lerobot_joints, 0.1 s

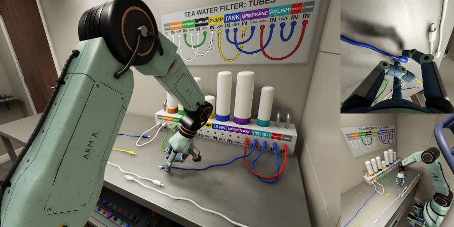R joints 6 18 106 23 62 -140, 396 38 14, -20 35 -91, -46 79 41, 31, tips 0 29 102, 18 10 146, -18 10 147. Torso joints 164. Base. Camera -52 -248 430, 80 49 -35, 50 -86 -6
{"j1.pos": 6.3, "j2.pos": 18.0, "j3.pos": 105.5, "j4.pos": 23.1, "j5.pos": 62.3, "j6.pos": -140.4, "grip.pos": 22, "thumb_x.pos": 0.0, "thumb_y.pos": 28.7, "thumb_z.pos": 101.9, "index_x.pos": 18.2, "index_y.pos": 10.5, "index_z.pos": 146.5, "middle_x.pos": -18.0, "middle_y.pos": 10.5, "middle_z.pos": 147.0, "t1.pos": 164.1, "forward.pos": 0.0, "left.pos": 0.0, "turn_left.pos": 0.0}

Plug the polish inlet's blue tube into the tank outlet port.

{"j1.pos": 6.3, "j2.pos": 18.0, "j3.pos": 105.5, "j4.pos": 23.0, "j5.pos": 62.3, "j6.pos": -140.4, "grip.pos": 4, "thumb_x.pos": 0.0, "thumb_y.pos": 28.8, "thumb_z.pos": 102.8, "index_x.pos": 0.3, "index_y.pos": 0.2, "index_z.pos": 139.0, "middle_x.pos": 0.5, "middle_y.pos": -0.3, "middle_z.pos": 138.4, "t1.pos": 164.1, "forward.pos": 0.2, "left.pos": 0.0, "turn_left.pos": 0.0}
